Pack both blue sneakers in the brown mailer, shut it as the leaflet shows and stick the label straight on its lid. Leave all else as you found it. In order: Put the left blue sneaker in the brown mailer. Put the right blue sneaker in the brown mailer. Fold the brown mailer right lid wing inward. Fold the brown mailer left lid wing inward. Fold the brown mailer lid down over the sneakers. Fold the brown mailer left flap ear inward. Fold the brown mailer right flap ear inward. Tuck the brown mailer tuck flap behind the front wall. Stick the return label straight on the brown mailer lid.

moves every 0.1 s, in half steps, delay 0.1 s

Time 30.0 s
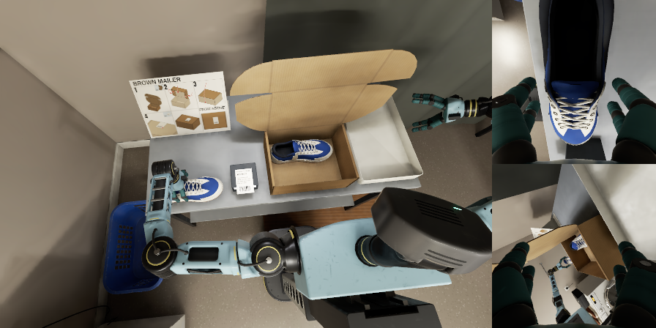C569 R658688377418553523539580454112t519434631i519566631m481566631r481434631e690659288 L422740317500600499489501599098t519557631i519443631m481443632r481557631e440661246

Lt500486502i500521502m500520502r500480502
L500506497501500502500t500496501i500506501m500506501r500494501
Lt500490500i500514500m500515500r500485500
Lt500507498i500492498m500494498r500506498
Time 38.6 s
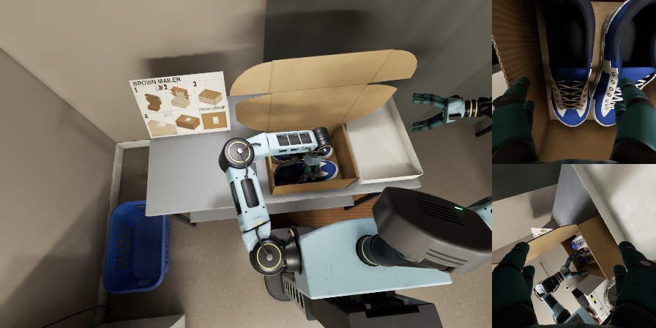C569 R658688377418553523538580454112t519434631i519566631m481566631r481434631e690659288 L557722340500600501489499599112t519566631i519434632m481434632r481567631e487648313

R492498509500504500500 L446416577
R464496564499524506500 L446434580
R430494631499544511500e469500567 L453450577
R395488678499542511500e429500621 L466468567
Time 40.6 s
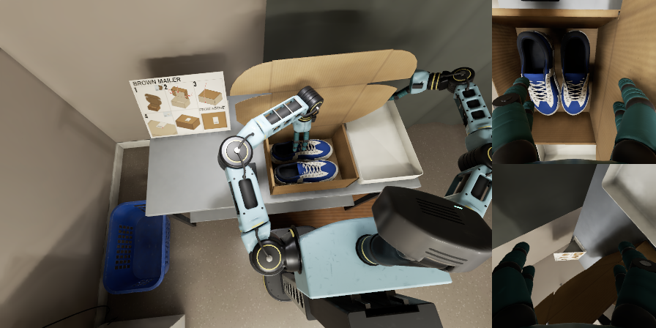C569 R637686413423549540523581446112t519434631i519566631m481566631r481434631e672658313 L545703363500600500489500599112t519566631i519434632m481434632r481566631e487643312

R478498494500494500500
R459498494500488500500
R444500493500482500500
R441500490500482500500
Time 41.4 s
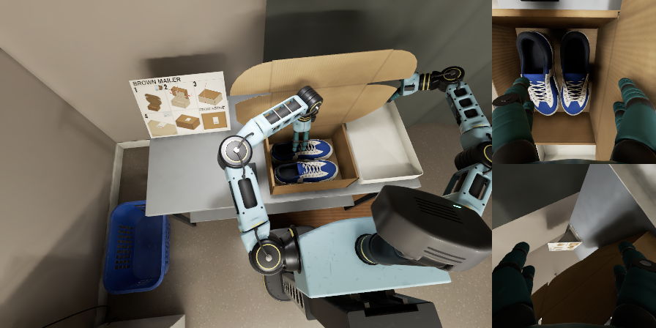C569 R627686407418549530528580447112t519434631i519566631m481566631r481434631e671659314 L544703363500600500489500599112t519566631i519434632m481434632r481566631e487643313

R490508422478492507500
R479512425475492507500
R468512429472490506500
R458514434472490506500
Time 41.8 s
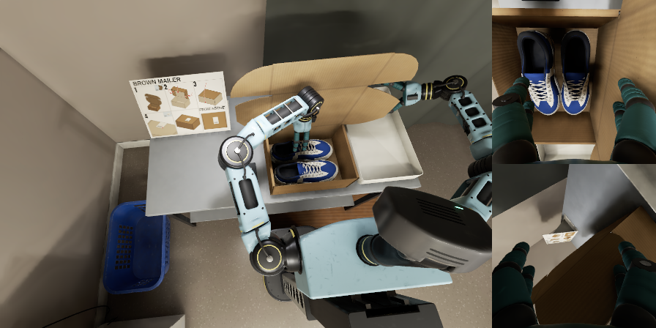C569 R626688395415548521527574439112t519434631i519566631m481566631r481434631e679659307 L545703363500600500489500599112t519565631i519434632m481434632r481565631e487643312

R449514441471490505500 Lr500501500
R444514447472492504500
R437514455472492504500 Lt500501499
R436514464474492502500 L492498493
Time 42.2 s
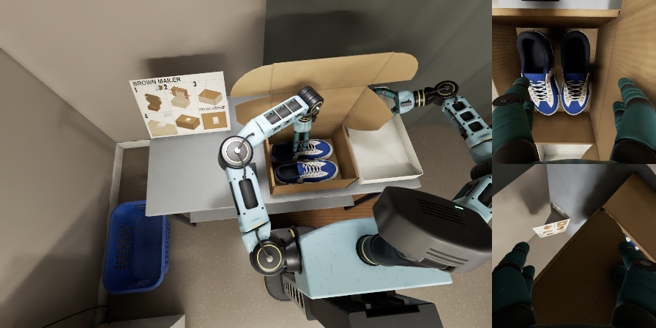C569 R617691385413548508529564429112t519434631i519566631m481566631r481434631e680660305 L545703363500600500489500599112t519565631i519434632m481434632r481565631e487643312

R453510476 L462496471
L427494445
R488498491497500500500 L399492426500502497500
R494496495e496494505 L387490423502506496500
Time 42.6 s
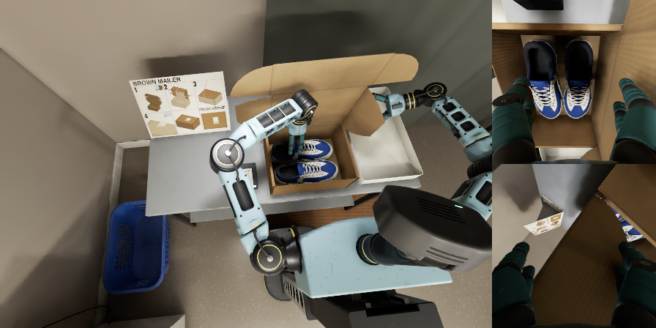C569 R611692382412548501531558424112t519434631i519566631m481567631r481434631e679661306 L538702358500600501489499599112t519566631i519434632m481434632r481566631e481642310

L384488436506518485500
L385488450512532476500
L385488463515542468500
L383490467519548465500
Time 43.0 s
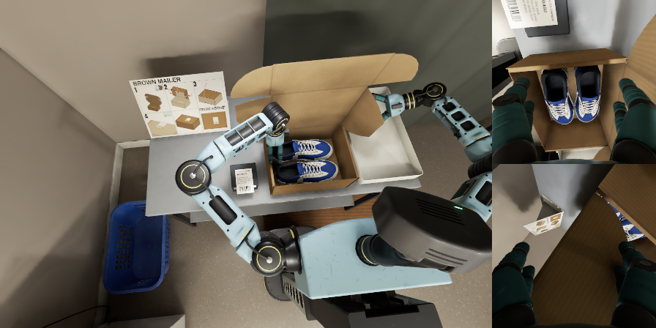C569 R610692381412548501531557424112t519434631i519566631m481567631r481434631e679660307 L519700349510599505501494600112t519566631i519434632m481434632r481566631e460644295

L384488471520548464500
Rm500498501 L382486475520548464500
L382484485526540465500
L381482494533532464500
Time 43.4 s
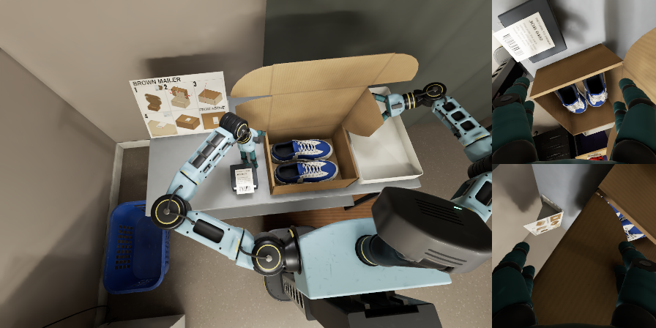C569 R610692381412548501531557424112t519434631i519566631m481567631r481434631e679660307 L500698345533594511526480595112t519566631i519434632m481434632r481566631e445652274

L380478505542524462500
L379474513547518463500
Rm500497501 L380474522549514462500
L389474530549512465500
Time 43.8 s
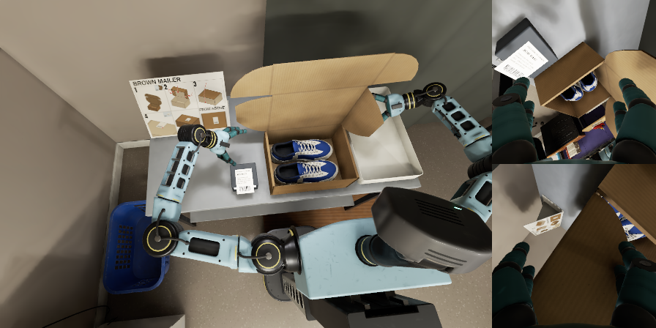C569 R610692381412548501531557424112t519434631i519566631m481567631r481434631e679660307 L480694346555579525531453582112t519566631i519434632m481434632r481566631e441656258

L418476554545506470500
L450478582538498478500t500500501
Re500500503 L487480607529492485500e511494573
L512482620523488490500
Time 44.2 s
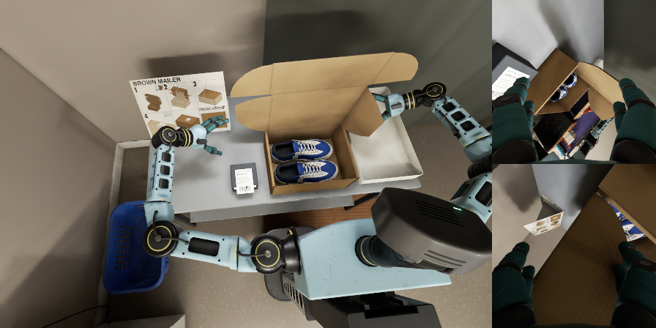C569 R610692381412548501531557424112t519434631i519566631m481566631r481434631e679660307 L467690357569560540523429567112t519567631i519434632m481434632r481566631e441658257

L525482627521488494500
L532484629519486495500
L532484629519486495500
L532486622518486494500
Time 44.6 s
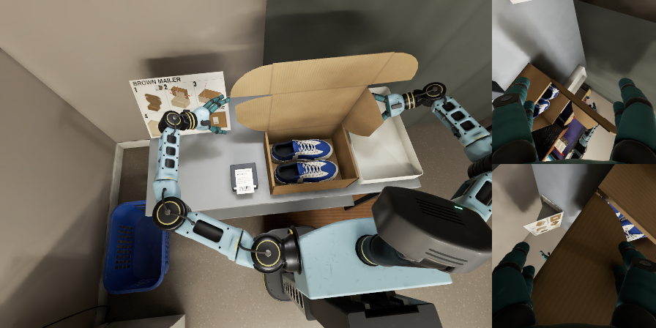C569 R610692381412548501531557424112t519434631i519566631m481566631r481434631e679660307 L471687379569552551515421560112t519566631i519434632m481434632r481566631e444657273

L526488586
Rm500499500 L517494545507492499500
hold
hold
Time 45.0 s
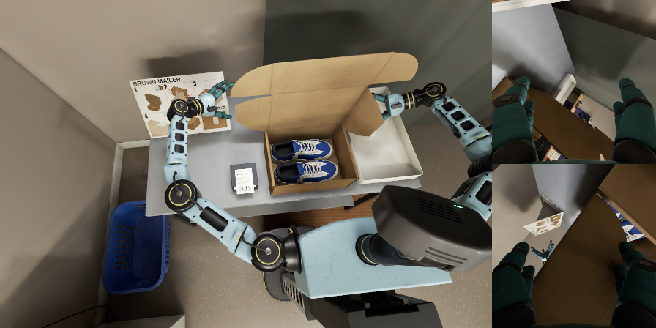C569 R610692382412548501531557424112t519434631i519566631m481565631r481434631e679660307 L474685393567547557511417555112t519566631i519434632m481434632r481566631e450658285

hold
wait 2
R500500497m500500501
R502500496 L505496496
R504498495
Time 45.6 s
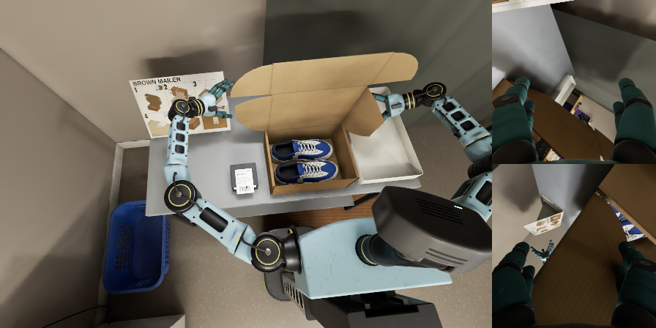C569 R610692381412548501531557424112t519434631i519566631m481565631r481434631e679660307 L474685393566547558511417555112t519566631i519434632m481434632r481566631e450658285

hold
L502498496
Rm500500499
hold
Rm500501499
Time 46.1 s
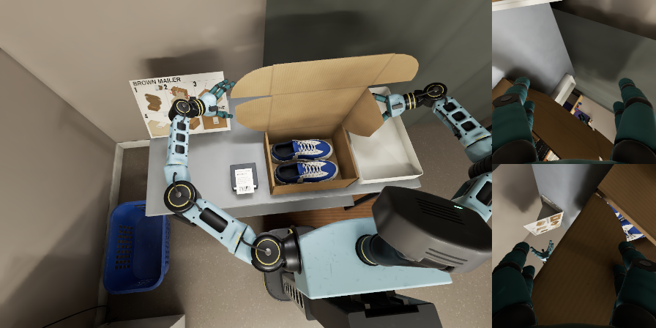C569 R611692381412548501531557424112t519434631i519566631m481566631r481434631e679660306 L475685393566547558511417555112t519566631i519434632m481434632r481566631e450658285

L506498498500502500500
L524500504499508498500
L544500511497514500500
Re498500504 L559502517494518499500e536494553
L560502512494518499500
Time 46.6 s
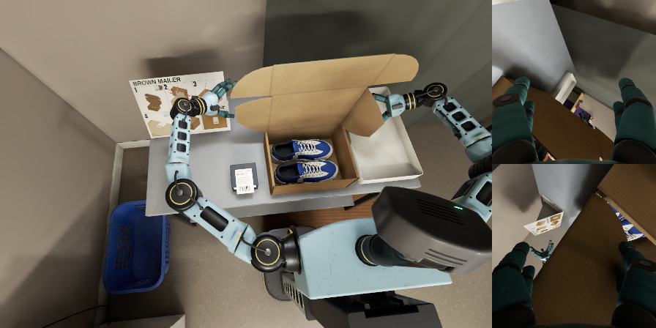C569 R611692381412548501531557424112t519434631i519566631m481566631r481434631e679660306 L478685394569547555512417555112t519566631i519434632m481434632r481566631e452658287

L542502482493514498500
L525502450494510495500
L515502428492508493500
Rm500499501 L517504421488508491500
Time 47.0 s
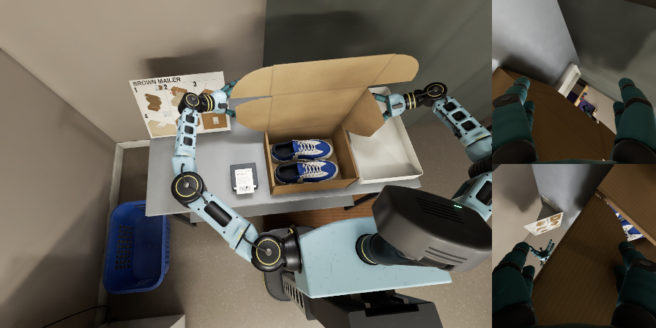C569 R611692381412548501531557424112t519434631i519566631m481567631r481434631e679659306 L486686393574548547516420557112t519566631i519434632m481434632r481566631e453657289

L525508422484508489500
R499500498 L535512427483508488500
Rm500498501 L545514434480510488500m500500499
L553516438479510489500
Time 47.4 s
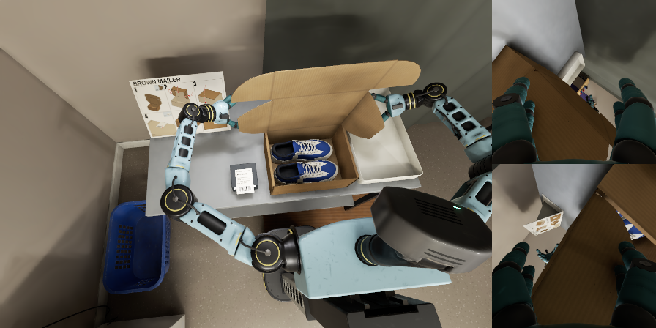C569 R610692381412548501531557424112t519434631i519566631m481567631r481434631e679660306 L490687380578548541514423562112t519566631i519434632m481434632r481566631e448658280

Rm500497501 L561516448477510490500
L567518456478510492500m500499499
L571518465478508492500
R498500497 L570518473479508493500e508498519
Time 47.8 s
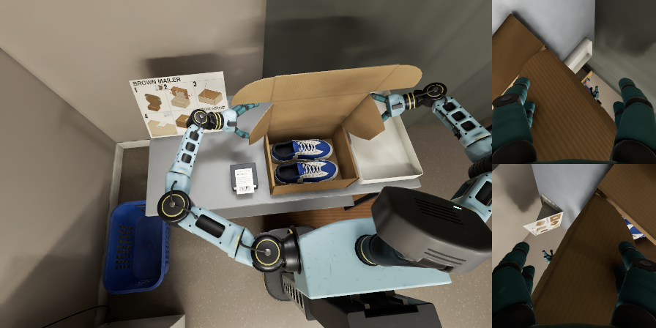C569 R610692381412548501531557424112t519434631i519566631m481567631r481434631e679660306 L500690371583547531514430570112t519566631i519434632m481435631r481566631e446659278

R487504490501500502500 L563514484482506494500
R475506481503498500500 L552510492485504497500
R466508479m500498500 L544508498488504497500m500499500
R460508478503498500500 L543504500490502497500
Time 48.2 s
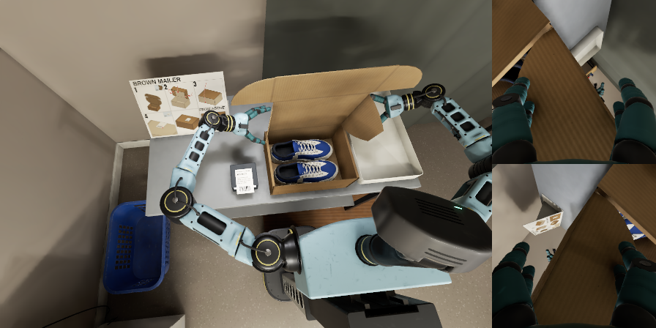C569 R609693380412548501531558424112t519434631i519566631m481566631r481434631e679660306 L510693368585547522514438577112t519566631i519434632m481434630r481566631e448658280

R458508482501498502500 L541504501493502498500
R462506487498498501500 L540504502m500501501
R473502491 L528502501497500500500
Rm500501500
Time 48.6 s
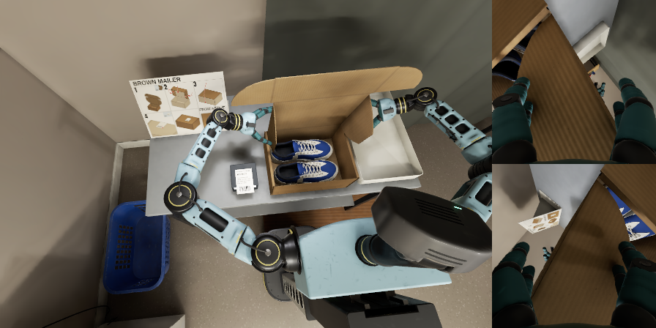C569 R602694377412548500532558425112t519434631i519566631m481564631r481434631e679660306 L517694368586548518515442580112t519566631i519434632m481432630r481566631e450659284

Lm500503502
Rm500501500
Rm500501500
Lm500503501
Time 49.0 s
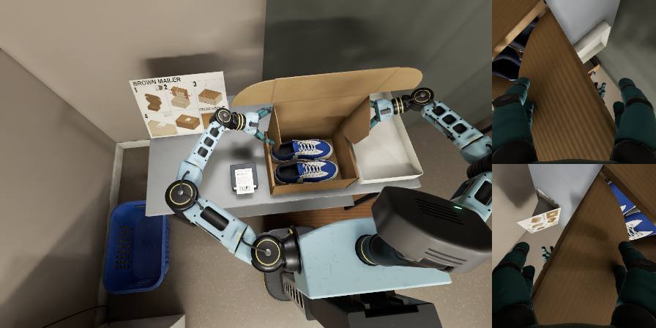C569 R600694377412548499532558425112t519434631i519566631m481565631r481434631e679660307 L519694368586548518515443580112t519566631i519434632m481433631r481566631e450659285

R502508483514502502500 L501506484514500502500
R505520461536502505500 L502518460536500505500
R510530441556500507500 L502530440556498507500m500502500
R514538431566500507500 L500538429566500507500
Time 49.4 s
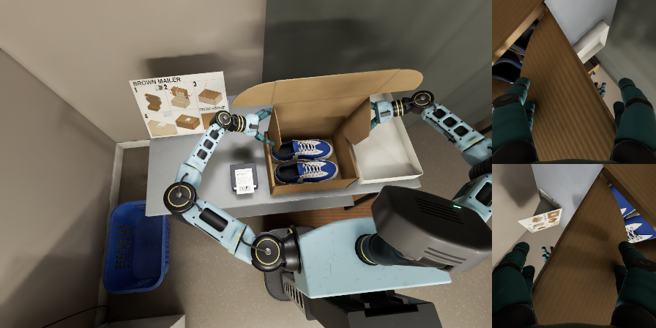C569 R601696375412547503531563429112t519434631i519566631m481567631r481434631e681661303 L519696366586547521516437576112t519566631i519434632m481434632r481566631e448659282

R519542437564492504500 L495544435566508510500m500501500
R522548450559480497500 L488548446557520514500r500499500
R526550462551466491500 L482552458549532520500
R528556468545456486500 L481554462540544525500
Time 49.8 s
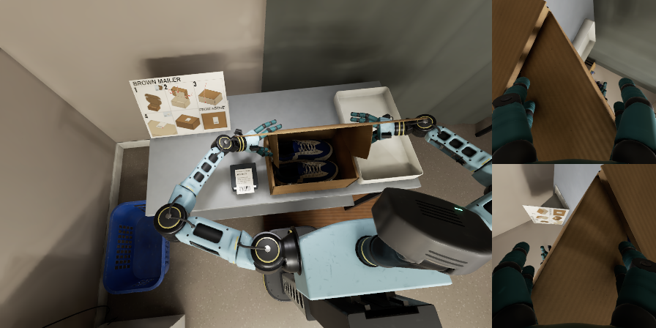C569 R604703365410541516532585459112t519434631i519566631m481567631r481434631e689663291 L519702356584541535522415547112t519566631i519434632m481435631r481567631e443663268

R527560466541452481500 L482560461535550529500m500499500
R522566463538450478500 L487564457533552530500
R519526462526458482500 L488526459523542523500
R521462468510472487500r500502501 L485462464508526514500
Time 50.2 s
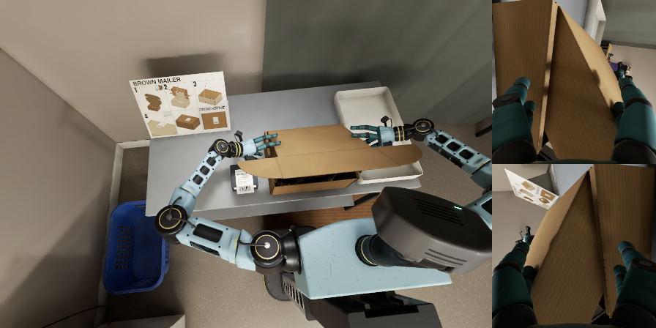C569 R608713359412548504547588492112t519434631i519566631m481566631r481433631e688665291 L516713349585548522545412518112t519566631i519434632m481434631r481567631e443666268

R523404474497486492500 L484406469495512506500r500498501e491464482
R523376474489494496500 L482376471487506503500r500499501
R524366476488496497500 L484366472486504501500
R523364477485496497500 L482364474484504499500
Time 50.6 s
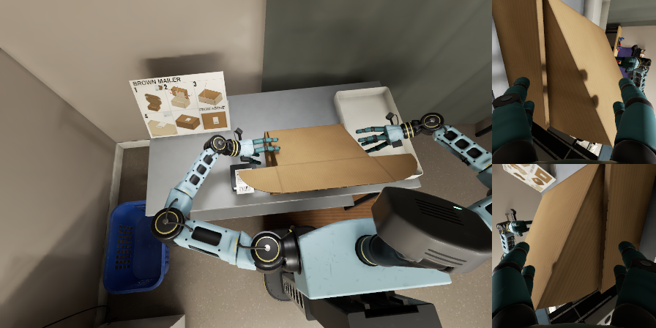C569 R612703354415553495553585500112t519434631i519566631m481566631r481434631e690662288 L513703344584553513552415511112t519566631i519434632m481434631r481566631e442661265

R524364476485496497500 L482364471484504499500
R525364470483496498500r500499499 L480366465484506499500
R532374453483494498500 L479374448482506499500
R537388433480494498500r500499500 L478386426479506499500
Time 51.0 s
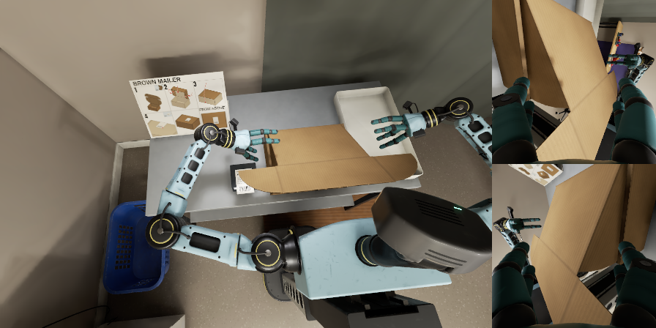C569 R616680351417554489555583495112t519434631i519566631m481566631r481435631e691658286 L510680339584554507552417517112t519566631i519434632m481434631r481566632e441657262

R544404413479494496500 L476404404479506499500
R548420399478494494500 L475420390479506499500
R540442411482494496500 L480442406482506499500
R523466444 L489466440
